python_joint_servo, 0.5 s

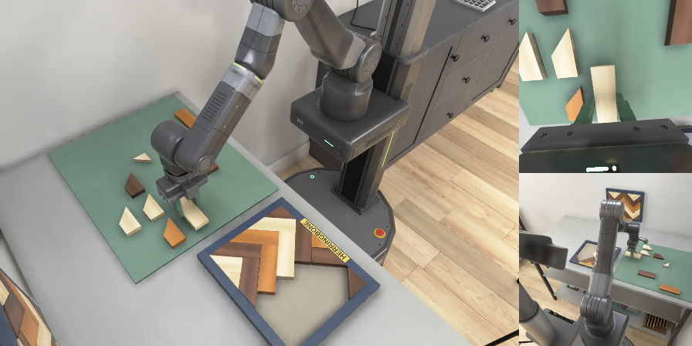R joints -8 54 73 0 53 97, 641 18 49, 0 0 -100, -100 -2 0, 38. Torso joints 460. Base. Camera 889 605 855, -42 -52 -74, -78 63 0
arm.servo_j([-0.142, 0.949, 1.273, 0.001, 0.921, 1.690])
arm.gripper.move(0.038)
torso.move(0.460)
base.move(0.000, 0.000, 0.000)

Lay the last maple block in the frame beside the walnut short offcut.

arm.servo_j([-0.308, 0.853, 1.363, -0.002, 0.925, 1.679])
arm.gripper.move(0.030)
